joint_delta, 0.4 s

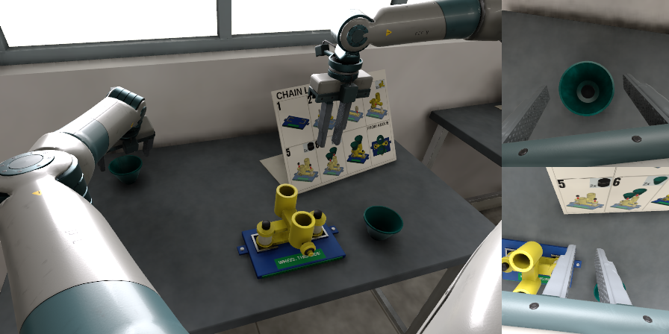R joints 110 56 -110 115 -82 83 -104, 541 -317 208, 0 0 -100, -33 -94 0, 30. L joints 81 9 -91 49 -119 59 -132, 912 87 89, 53 0 -85, 0 -100 0, 114. Torso joints 731. Camera 116 246 638, 63 -48 -61, -59 -81 3

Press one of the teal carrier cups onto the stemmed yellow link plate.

L481477498445503470476500
